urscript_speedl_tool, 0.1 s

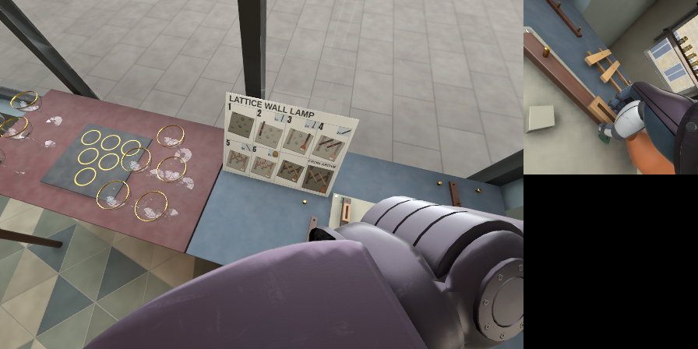R 456 707 33, 10 99 -14, 97 -12 -21, 19, tips 13 22 104, 17 53 105, 3 53 105, -10 52 102, -24 49 92. Base. Head -22 63. Camera 749, 0 89 46, 100 0 0

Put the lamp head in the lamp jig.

speedl(in_tool([0.009, 0.000, 0.004, 0.01, 0.05, 0.00]), a=5)
rq_move(244)
set_thumb([0.000, 0.000, 0.000])
set_index([0.000, 0.000, 0.000])
set_middle([0.000, 0.000, 0.000])
set_ring([0.000, 0.000, 0.000])
set_little([0.000, 0.000, 0.000])
set_base([0.000, 0.000, 0.00])
set_head([0.00, 0.00])
